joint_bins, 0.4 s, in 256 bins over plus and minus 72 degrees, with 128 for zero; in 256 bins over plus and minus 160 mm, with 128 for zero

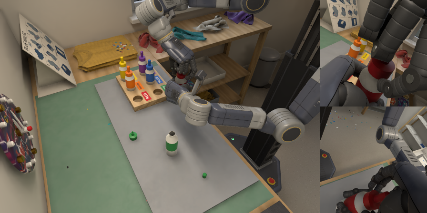R joints 36 86 -78 76 121 -95 -81, 455 -112 257, 1 2 -100, -57 82 2, 39, tips 15 20 124, 24 74 125, 7 74 125, -10 40 66, -21 39 59. L joints -5 37 -19 67 79 -81 -3, 440 -130 186, -67 -58 -46, -63 78 -5, 16, tips 15 -28 123, 23 -56 124, 6 -63 125, -10 -44 56, -22 -42 51. Torso joints 630. Base. Camera 804 423 731, -31 -63 -71, -89 45 -1

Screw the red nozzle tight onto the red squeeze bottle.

113 136 119 112 135 109 91 105 128 128 128 128 128 128 128 128 128 128 128 128 128 128 128 122 146 126 98 138 109 109 5 128 127 128 128 129 128 128 129 127 128 128 128 128 128 128 127 128 128 128
